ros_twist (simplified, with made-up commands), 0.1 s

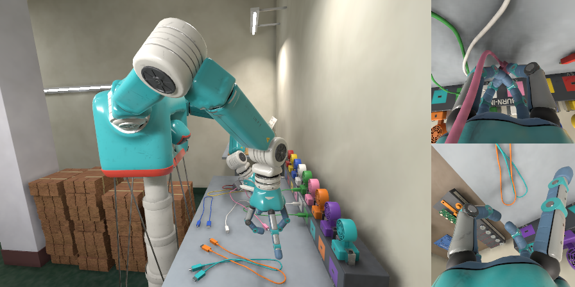R 408 -383 132, -1 0 -100, 100 9 -1, 13, tips 0 -13 111, 90 0 114, 0 13 111, -92 0 112. L 474 35 28, 56 -5 -82, -41 85 -34, 9, tips 0 16 122, 4 0 115, 0 -7 116, -4 0 115. Base. Camera 318 -886 465, -6 98 -19, 100 5 -5

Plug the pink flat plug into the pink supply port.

right_twist: {linear: {x: 0.000, y: 0.000, z: 0.000}, angular: {x: 0.00, y: 0.00, z: 0.00}}
right_gripper: {position: 0.013}
right_thumb: {thumb_x: 0.000, thumb_y: 0.000, thumb_z: 0.000}
right_index: {index_x: 0.000, index_y: 0.000, index_z: 0.000}
right_middle: {middle_x: 0.000, middle_y: 0.000, middle_z: 0.000}
right_ring: {ring_x: 0.000, ring_y: 0.000, ring_z: 0.000}
left_twist: {linear: {x: 0.005, y: -0.001, z: 0.105}, angular: {x: 0.00, y: 0.00, z: 0.00}}
left_gripper: {position: 0.000}
left_thumb: {thumb_x: 0.000, thumb_y: 0.007, thumb_z: 0.009}
left_index: {index_x: 0.007, index_y: 0.000, index_z: 0.017}
left_middle: {middle_x: 0.000, middle_y: -0.008, middle_z: 0.015}
left_ring: {ring_x: -0.008, ring_y: 0.000, ring_z: 0.017}
cmd_vel: {linear: {x: 0.000, y: 0.000}, angular: {z: 0.00}}
